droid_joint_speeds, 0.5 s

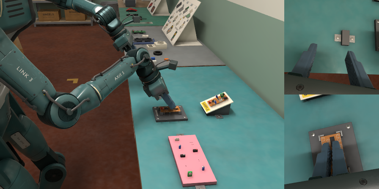R joints 29 -1 -37 80 -8 -79 -135, 566 -49 42, 56 -8 -83, -14 -99 0, 5. L joints 63 53 -82 116 -140 62 56, 501 170 133, 57 -17 -81, -28 -96 1, 50. Torso joints 451. Base. Camera 279 -791 494, 21 86 -46, 97 -23 1

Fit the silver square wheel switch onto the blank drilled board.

[-0.01, 0.00, -0.01, -0.06, -0.01, 0.06, 0.02, 1.00, 0.00, 0.00, 0.00, -0.01, 0.01, 0.00, -0.01, 0.55, 0.000, 0.000, 0.000, 0.000]
